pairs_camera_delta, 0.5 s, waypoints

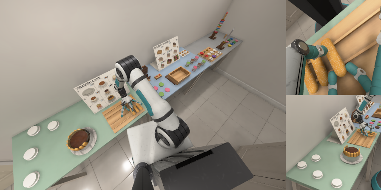R -111 138 917, 38 85 37, -45 -18 88, 47, tips 0 -31 145, 107 -35 134, 19 26 145, -20 24 145, -107 -35 134. Base. Camera 888, 0 -54 -84

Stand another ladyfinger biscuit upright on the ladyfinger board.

position x=-3 y=-7 z=-12 rotation rx=-0.1 ry=+0.0 rz=+0.0 grip=-7 thumb thumb_x=+0 thumb_y=+4 thumb_z=+0 index index_x=-9 index_y=+3 index_z=+7 middle middle_x=-2 middle_y=-3 middle_z=-1 ring ring_x=+3 ring_y=-1 ring_z=+0 little little_x=+6 little_y=+2 little_z=+4 | base forward=+0 left=+0 turn_left=+0.0
